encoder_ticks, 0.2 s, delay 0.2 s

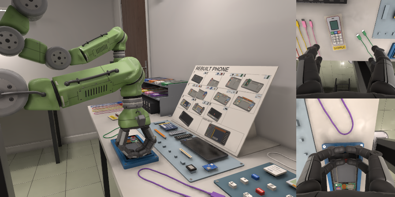R joints -11 -38 55 83 128 127 -35, 358 -172 19, -1 -13 -99, -100 0 1, 0, tips 18 -8 130, 18 6 130, -18 10 132, -18 -9 132. L joints 15 -32 88 59 64 -153 140, 432 289 173, 0 0 -100, 0 -100 0, 126, tips 18 74 147, 18 -74 147, -18 -74 147, -18 74 147. Torso joints 730. Base. Camera 207 -693 303, 34 92 -19, 93 -36 -5
1917,1613,2673,2991,3503,3492,1649,0,18,-8,130,18,6,130,-18,10,132,-18,-9,132,2214,1683,3049,2719,2781,305,3639,126,18,74,147,18,-74,147,-18,-74,147,-18,74,147,730,0,0,2048

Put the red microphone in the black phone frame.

1917,1613,2673,2990,3503,3492,1649,10,18,-13,131,18,13,131,-18,12,131,-18,-13,130,2214,1684,3049,2718,2781,305,3639,126,18,74,147,18,-74,147,-18,-74,147,-18,74,147,730,0,0,2048
